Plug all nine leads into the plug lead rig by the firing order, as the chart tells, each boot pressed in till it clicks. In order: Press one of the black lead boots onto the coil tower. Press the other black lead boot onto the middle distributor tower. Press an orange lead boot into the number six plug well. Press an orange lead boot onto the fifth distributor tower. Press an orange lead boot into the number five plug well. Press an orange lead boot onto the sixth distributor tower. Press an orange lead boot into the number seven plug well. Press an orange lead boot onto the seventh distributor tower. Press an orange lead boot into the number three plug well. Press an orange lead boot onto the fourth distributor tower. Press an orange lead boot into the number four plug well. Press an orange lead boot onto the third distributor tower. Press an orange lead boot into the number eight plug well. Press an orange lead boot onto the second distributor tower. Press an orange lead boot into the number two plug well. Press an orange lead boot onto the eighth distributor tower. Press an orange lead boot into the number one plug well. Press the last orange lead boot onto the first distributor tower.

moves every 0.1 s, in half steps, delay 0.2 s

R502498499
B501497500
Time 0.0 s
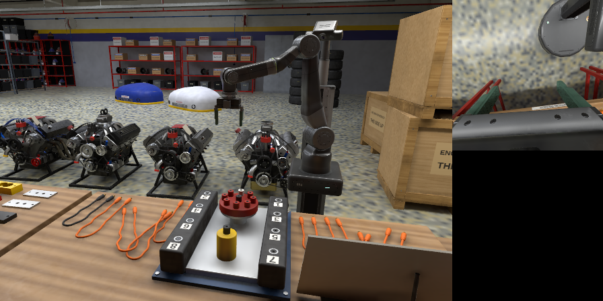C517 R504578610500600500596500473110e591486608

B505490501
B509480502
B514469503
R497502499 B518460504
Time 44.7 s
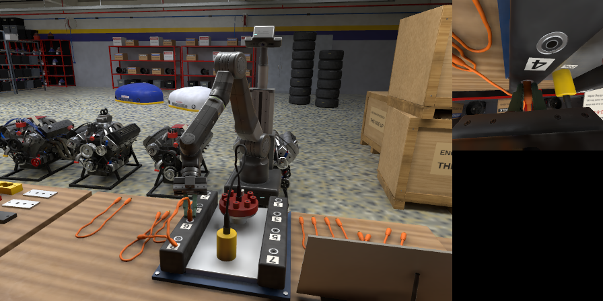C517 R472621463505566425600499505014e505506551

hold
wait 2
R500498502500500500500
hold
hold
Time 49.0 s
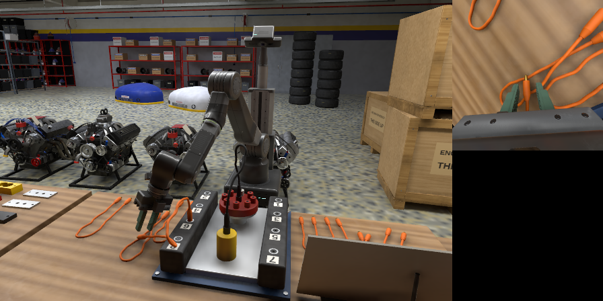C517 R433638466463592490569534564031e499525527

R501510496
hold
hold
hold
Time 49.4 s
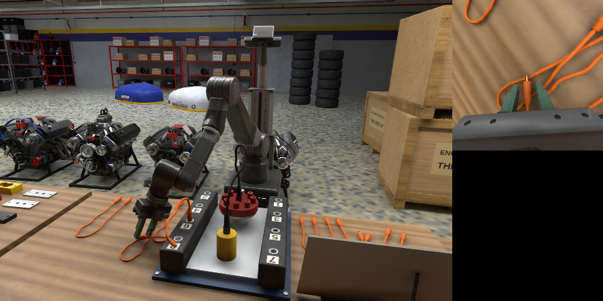C517 R432641465462592491569534564031e499528525

hold
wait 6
R502498502500500500468
hold
hold
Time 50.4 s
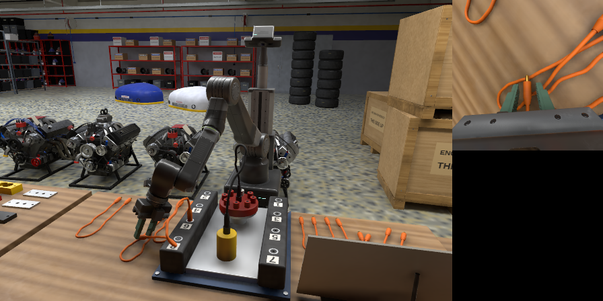C517 R432641465462592491569535564031e499528525

hold
hold
hold
hold
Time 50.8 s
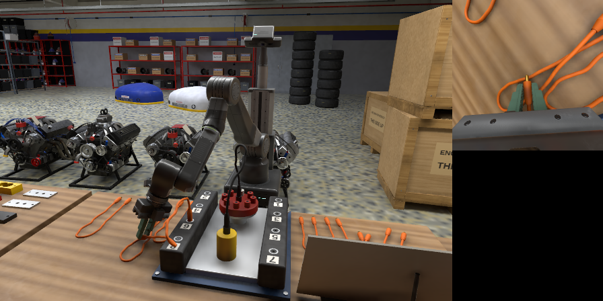C517 R432641465463592491569534564014e499528525

R499484506498498498500
R501464512497498495500
R515442521493496487500
R532428526489494480500
R557424528486492472500
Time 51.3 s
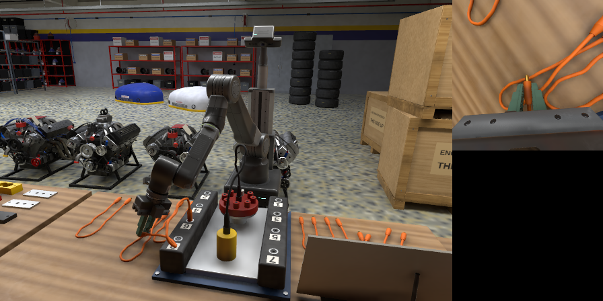C517 R433636466466593488569534564014e500522530

R584428527484490465500
R600430525481490461500
R606432524481490459500
R610440525481488459500
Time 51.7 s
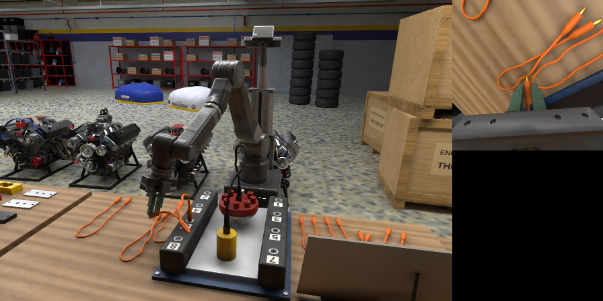C517 R447621472487596476571526565014e506509545

R610450525478488458500
R610464525478488458500
R610476527478486458500
R612484527480486457500
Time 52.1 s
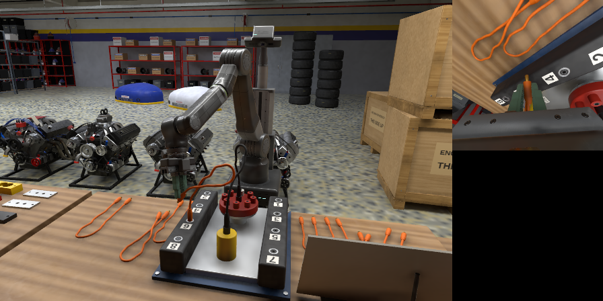C517 R470609477518590461572515567014e511501558

R608488526480488457500
R600490515482490463500
R588494501486492472500
R572502484492494483500
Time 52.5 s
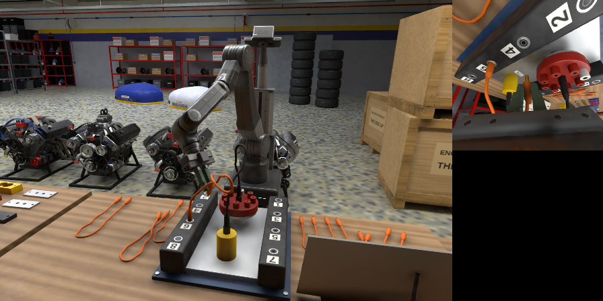C517 R493606482546574452569504572014e513499563

R558506473496496491500
R542506475
R527502482
R512500491
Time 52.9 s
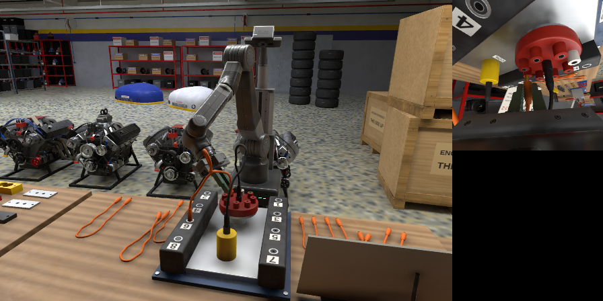C517 R507606478556566450567500575014e514500559

hold
hold
hold
hold
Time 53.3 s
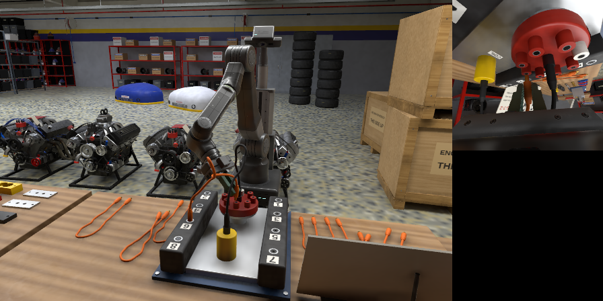C517 R509607476556566450567500574014e515500559

R502498502
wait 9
R502502502493500495500
R502504500487500486500
R500506500487500486500
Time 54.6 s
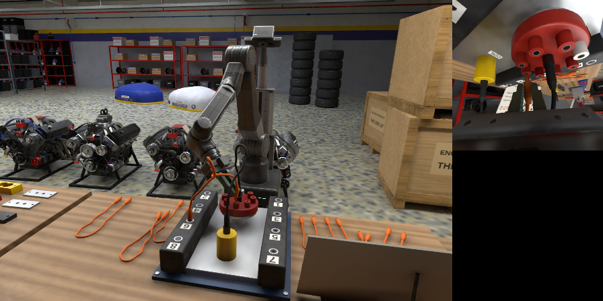C517 R509607476556565449567500574014e514500558

R500508500
R502508502
R503510503
R500514502
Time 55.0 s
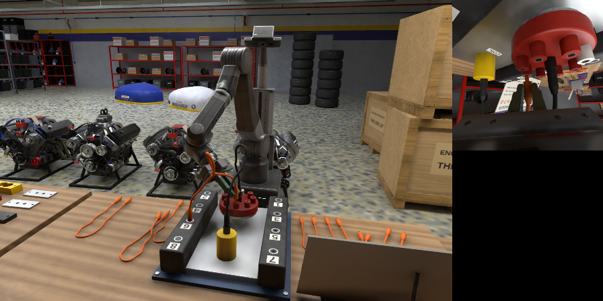C517 R509608476561557445567501574014e511502556

R500514502
R500514502
R500516502500500502500
R500518502
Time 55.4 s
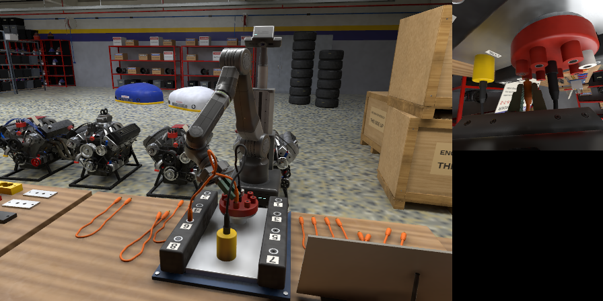C517 R509610476561556445567501574014e509503555

R500522502
R500522502
R500524502
R500530502
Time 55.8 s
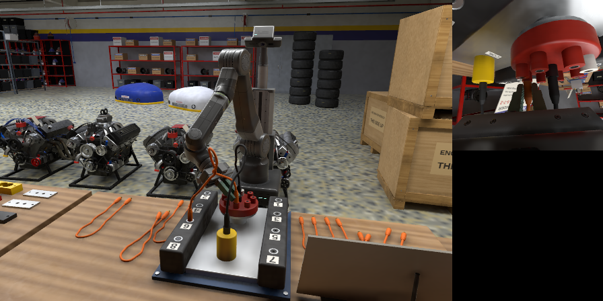C517 R509611476562555444567501574014e508504553

R500500500503500503500
hold
hold
hold
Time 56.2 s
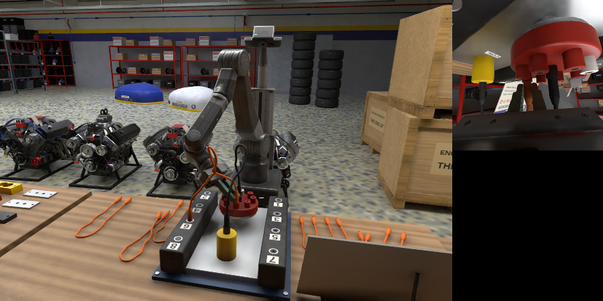C517 R510612476562556444567501575014e509504554

hold
hold
hold
hold
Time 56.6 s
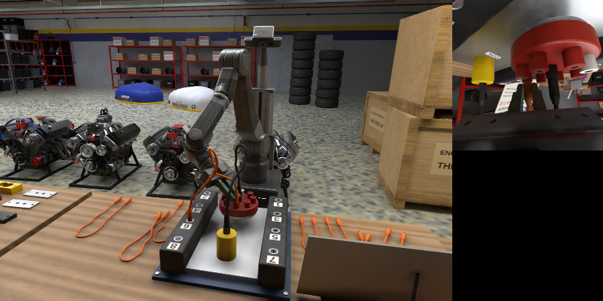C517 R510612476562556445567501575014e509504554

R498500502500500502511
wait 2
R498500502500502502500
hold
R502498502500500502500
hold
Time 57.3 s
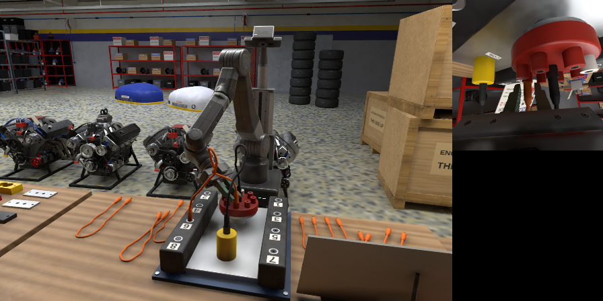C517 R509612476561557444567501574025e509503554

hold
R500500502
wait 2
R492490512
R482482522
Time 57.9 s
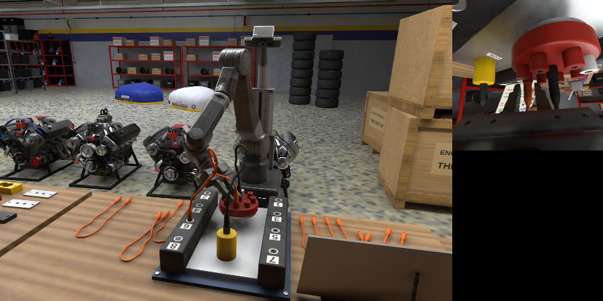C517 R509612476561557445567501574025e509503554

R477474527502500500500
R480472529
R482472529502498500500
R484472532504498499503
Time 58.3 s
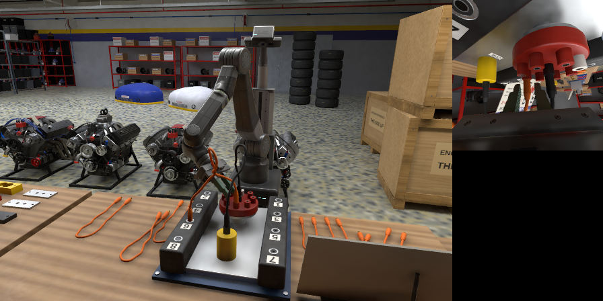C517 R505608480561558445567500574025e509501559

R506462548515496495500
R535450566527494492507
R566448578539490490500
R589452581546488488510
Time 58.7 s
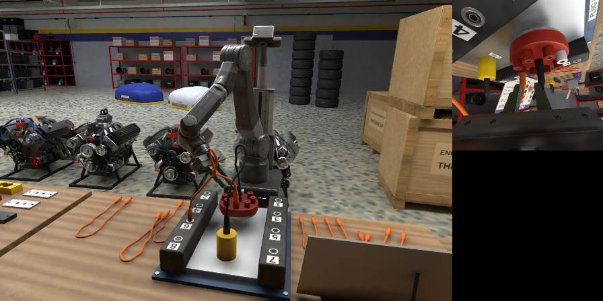C517 R505600489563560451565492575025e514497568

R601456578551488489500
R602462572553488490500
R599480558554490496500
R595498543556492504500
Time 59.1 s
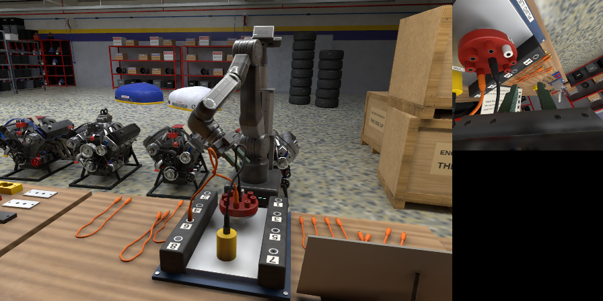C517 R523590506571567479558462572036e526492579

R594512529558492512500
R592522519559492516500
R589528513556494521500
R586528510553496527500
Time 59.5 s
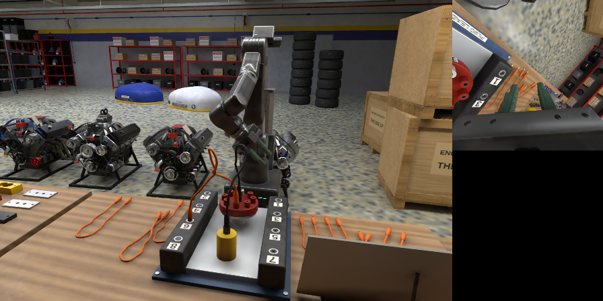C517 R544591514567573513557438553036e532493576

R584530508548496534500
R583532504543498540500
R580536501540498542500
R574540494536498545500
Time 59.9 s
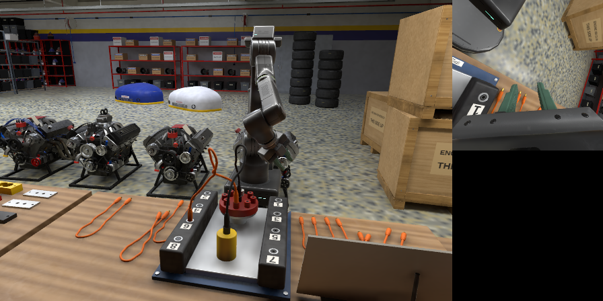C517 R562597516549575544571436530036e541496563

R567554479529500547500
R559568462520502547500
R552580450515502548500
R548586440511500549500
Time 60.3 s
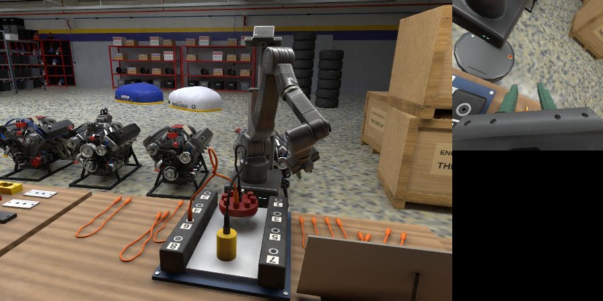C517 R578608513522575563590459517036e557507545

R544586439508500547500
R541580444505500544500
R531564456503500534500
R520544471503500524500
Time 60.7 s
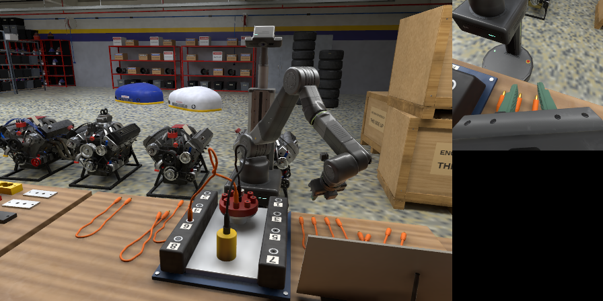C517 R589626500494572569599493515036e575527526

R509520486
R502504498500500502500
hold
hold
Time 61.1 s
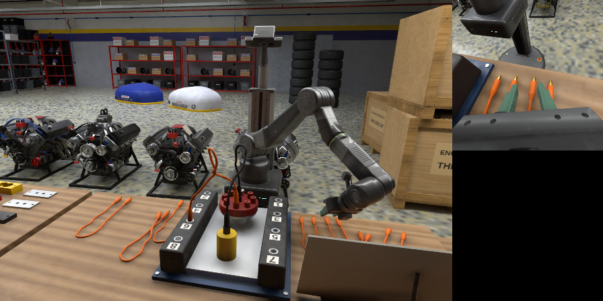C517 R593635494484569571599508515036e581536522

hold
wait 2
R496496501
hold
R498498502
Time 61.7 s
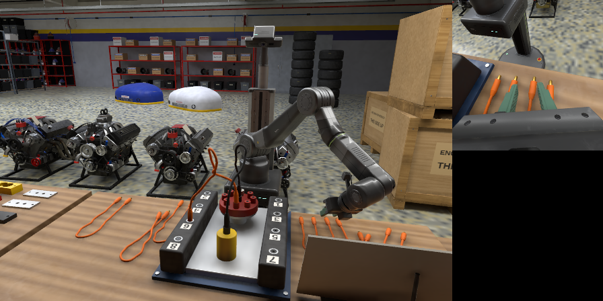C517 R593634494484568571599508515036e580536522

hold
hold
R484500503500498498500
R466500505499494496505
R442500506499490494500
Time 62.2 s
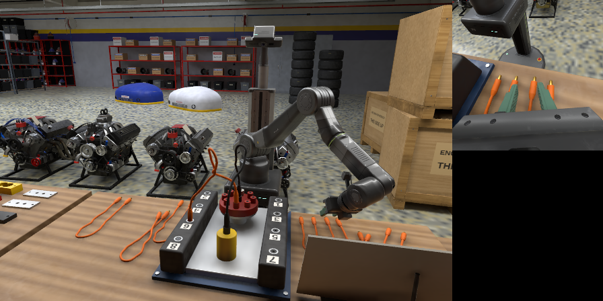C517 R592635494484569571598507516036e580536522

R423502511496488493507
R421510513498488492500
R433518513498490492500
R455528512499494496500
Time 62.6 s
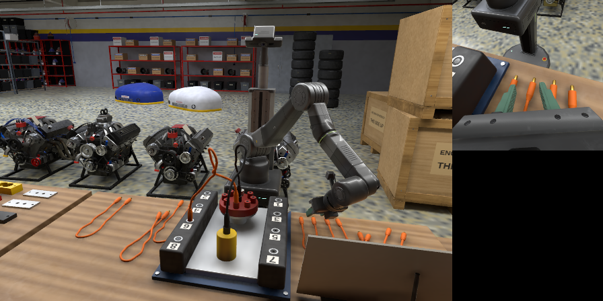C517 R577636496482570569597502523043e573531522

R476532513500496498500
R490528512
R495518507
R497508505
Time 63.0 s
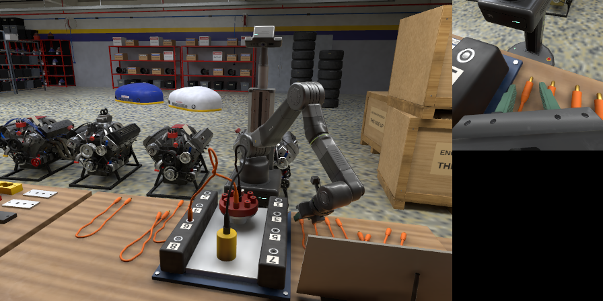C517 R571642498481571568596500527043e571532520

hold
R500498502498500500500
hold
R498498502500500500460
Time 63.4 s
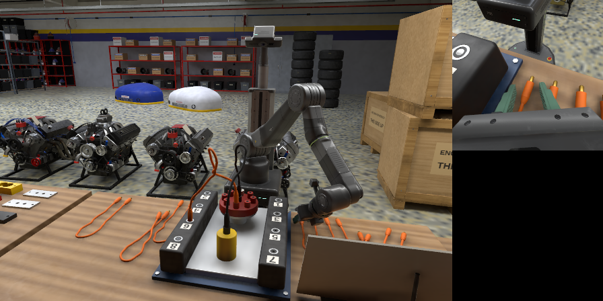C517 R571644498481571568596500527043e572533520

R498500502500500500460
R498500500500500500460
hold
R498498502
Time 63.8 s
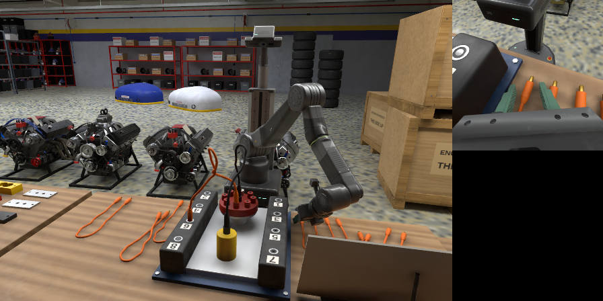C517 R571644498481571568596500527043e572533520

R498498502500500500473
hold
hold
R500496502
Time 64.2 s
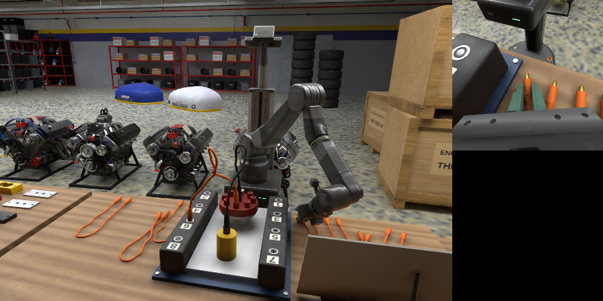C517 R571643498481571568596501527014e572533520

R500480502496502499500
R498460502490504500500
R497438505482506504500
R497428507477510505500
R494436511466514505500
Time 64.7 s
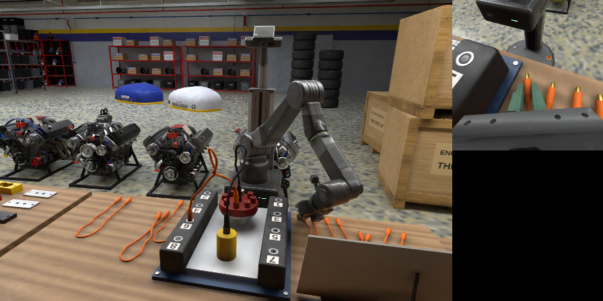C517 R571638498482574565597502524014e569525526

R489452517460516507500
R488460521457518507500
R487464523455520508500
R487466523452520506500
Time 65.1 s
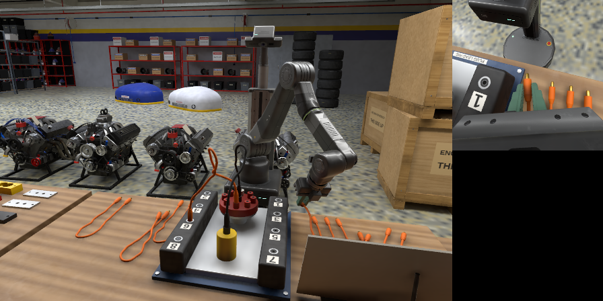C517 R569625501484588545599512512014e563509544

R486466521452518506500
R485466514453518508500
R479468498453520508500
R473474469453520508500
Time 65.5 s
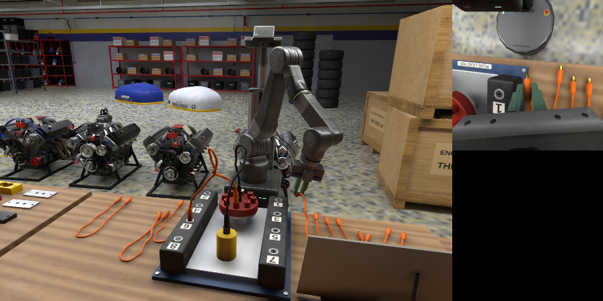C517 R567618505483598514598518492014e556498565

R466478440453520508500
R461480414453520508500
R458480401453520508500
R455480395451518509500
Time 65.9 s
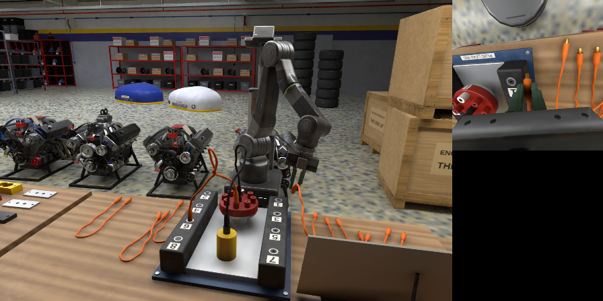C517 R561613496477596483594517470014e552495570

R455480395451518509500
R455482397453518508500
R456486401457518507500
R459498415464514506500
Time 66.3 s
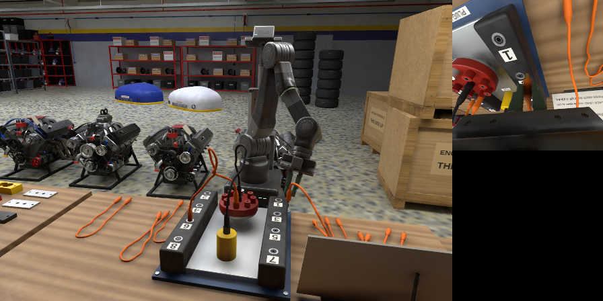C517 R551609474467583455588509453014e552498562

R462510428474508504500
R462522441486504503500
R465528452
R474526467
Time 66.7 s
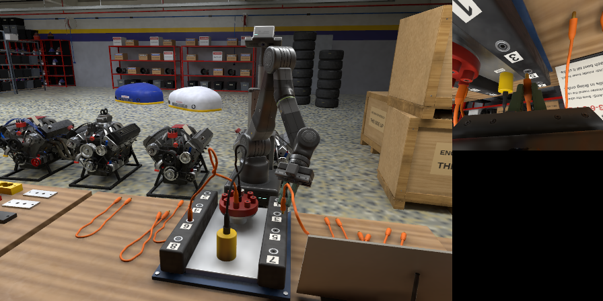C517 R543609456460570441583500444014e551503549

R481516480
R490508490
hold
hold
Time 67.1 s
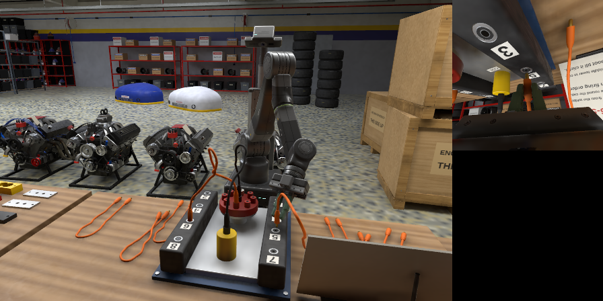C517 R538615449459569441583500444014e550506543

hold
hold
hold
hold
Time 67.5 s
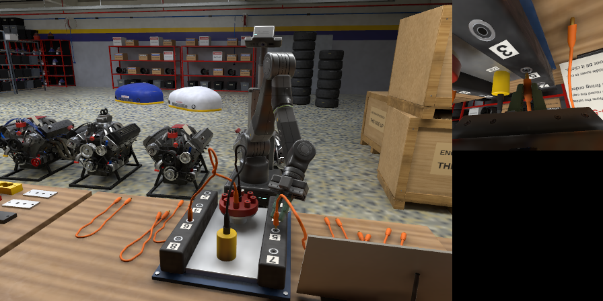C517 R538615449459569441583500444014e550506543

hold
hold
R498502502
R498506502
R498508502498500500500
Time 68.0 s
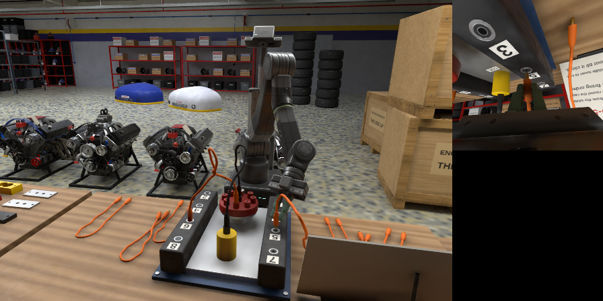C517 R538615449459569441583500444014e550507543

R500510502
R501510504
R498510502
R498510502
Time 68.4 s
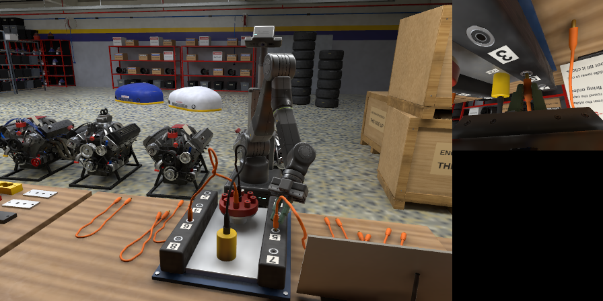C517 R538617449459569440582500443014e550508541

R498512502
R498514500
R498514502
R498518500
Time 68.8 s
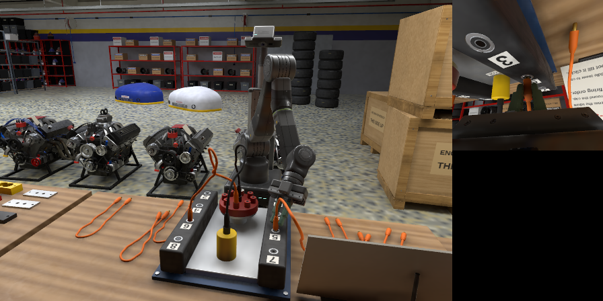C517 R538619449459568440583500444014e550508540

R498522500
R498522500
R498522500
R498528500
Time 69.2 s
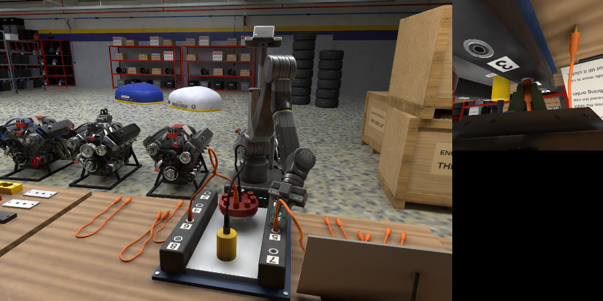C517 R538620449458567439583500444014e550509538

R498532500
R500502500503500497500
hold
hold
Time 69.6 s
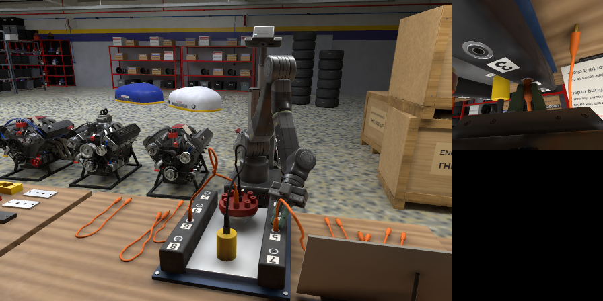C517 R538620449458567439582500443014e550509538

hold
hold
hold
R500502500
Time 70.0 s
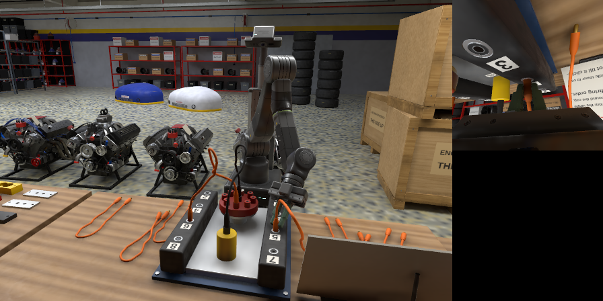C517 R538620449458568439582500443014e550509539

hold
R500498502500500500500
hold
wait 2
R500498502500500500511
